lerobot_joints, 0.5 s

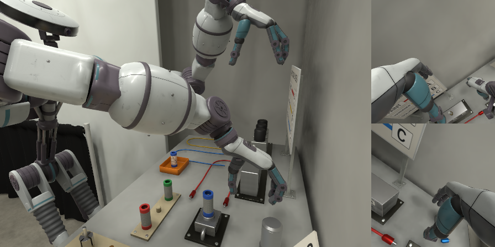R joints 127 20 -117 87 -115 51 -106, 858 38 976, 0 0 -100, 99 14 1, 83, tips 21 6 153, 30 110 154, 6 110 155. L joints 107 32 -39 90 51 -109 35, 819 204 1333, 0 0 -100, -100 0 0, 119, tips 22 14 152, 30 -130 154, 6 -130 154. Torso joints 465. Base. Camera 940 -489 1334, -46 84 -29, 88 47 -4
{"right_j1.pos": 127.1, "right_j2.pos": 20.3, "right_j3.pos": -117.1, "right_j4.pos": 87.2, "right_j5.pos": -115.0, "right_j6.pos": 50.8, "right_j7.pos": -106.3, "right_grip.pos": 70, "right_thumb_x.pos": 20.7, "right_thumb_y.pos": 6.0, "right_thumb_z.pos": 153.2, "right_index_x.pos": 29.9, "right_index_y.pos": 109.7, "right_index_z.pos": 154.5, "right_middle_x.pos": 5.7, "right_middle_y.pos": 110.0, "right_middle_z.pos": 154.6, "left_j1.pos": 107.0, "left_j2.pos": 31.9, "left_j3.pos": -39.4, "left_j4.pos": 90.3, "left_j5.pos": 51.2, "left_j6.pos": -108.6, "left_j7.pos": 34.6, "left_grip.pos": 100, "left_thumb_x.pos": 21.5, "left_thumb_y.pos": 13.6, "left_thumb_z.pos": 151.9, "left_index_x.pos": 29.9, "left_index_y.pos": -129.6, "left_index_z.pos": 153.6, "left_middle_x.pos": 5.8, "left_middle_y.pos": -130.2, "left_middle_z.pos": 154.5, "t1.pos": 465.3, "forward.pos": 0.0, "left.pos": 0.0, "turn_left.pos": 0.0}

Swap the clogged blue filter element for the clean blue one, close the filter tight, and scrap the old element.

{"right_j1.pos": 129.6, "right_j2.pos": 22.1, "right_j3.pos": -116.3, "right_j4.pos": 80.6, "right_j5.pos": -106.2, "right_j6.pos": 49.3, "right_j7.pos": -118.5, "right_grip.pos": 71, "right_thumb_x.pos": 20.9, "right_thumb_y.pos": 6.0, "right_thumb_z.pos": 153.2, "right_index_x.pos": 29.9, "right_index_y.pos": 110.0, "right_index_z.pos": 154.4, "right_middle_x.pos": 5.7, "right_middle_y.pos": 109.8, "right_middle_z.pos": 154.6, "left_j1.pos": 107.5, "left_j2.pos": 31.9, "left_j3.pos": -39.3, "left_j4.pos": 90.2, "left_j5.pos": 51.2, "left_j6.pos": -108.8, "left_j7.pos": 34.6, "left_grip.pos": 100, "left_thumb_x.pos": 21.5, "left_thumb_y.pos": 13.6, "left_thumb_z.pos": 151.9, "left_index_x.pos": 29.9, "left_index_y.pos": -129.6, "left_index_z.pos": 153.6, "left_middle_x.pos": 5.8, "left_middle_y.pos": -130.1, "left_middle_z.pos": 154.5, "t1.pos": 462.3, "forward.pos": 0.0, "left.pos": -0.1, "turn_left.pos": 0.0}
